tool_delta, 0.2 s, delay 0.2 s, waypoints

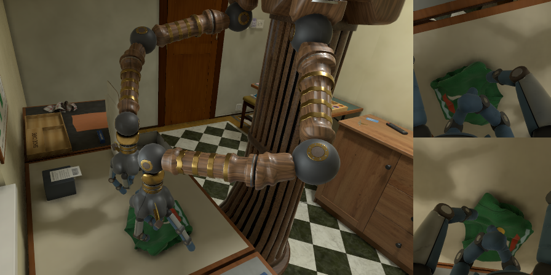R -226 697 834, 1 100 -2, 100 -1 -5, 32, tips 0 -25 177, 146 0 157, 0 27 179, 26 0 113. L -113 697 644, -2 100 2, -44 0 -90, 32, tips 0 24 177, 146 0 157, 0 -27 179, 26 0 113. Base. Camera 1568, 4 47 88, 100 -9 0

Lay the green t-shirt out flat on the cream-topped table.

R500500510500501527499t500500500i499500501m500500500r500500499 L498499511499501473501t500500499i500500500m500499501r500500499 B500500500
